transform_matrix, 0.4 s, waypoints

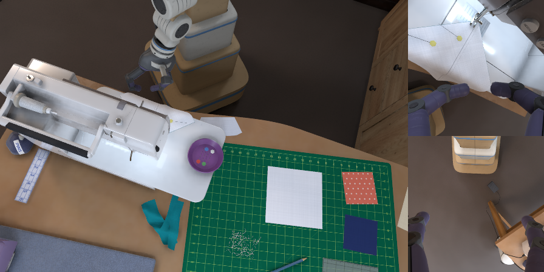R 284 15 366, 0 0 -100, 0 100 0, 126, tips 0 -74 146, 0 74 147. L 408 474 175, 42 13 -90, 90 -18 39, 26, tips 0 26 130, 0 -16 131. Camera 483 890 1001, -19 -26 -95, -90 43 6
right matrix: -1.000 -0.001 -0.002 0.284 -0.001 1.000 -0.002 0.015 0.002 -0.002 -1.000 0.366; gripper: 0.126; thumb: 0.000 -0.074 0.146; index: 0.000 0.074 0.147
left matrix: 0.108 0.903 0.416 0.408 0.976 -0.176 0.129 0.474 0.190 0.392 -0.900 0.175; gripper: 0.026; thumb: 0.000 0.026 0.130; index: 0.000 -0.016 0.131

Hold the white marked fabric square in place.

right matrix: -1.000 0.000 -0.002 0.284 0.000 1.000 -0.002 0.016 0.002 -0.002 -1.000 0.366
left matrix: -0.328 0.879 0.346 0.390 0.944 0.317 0.090 0.488 -0.031 0.356 -0.934 0.153; gripper: 0.004; thumb: 0.000 0.013 0.126; index: 0.000 -0.001 0.124
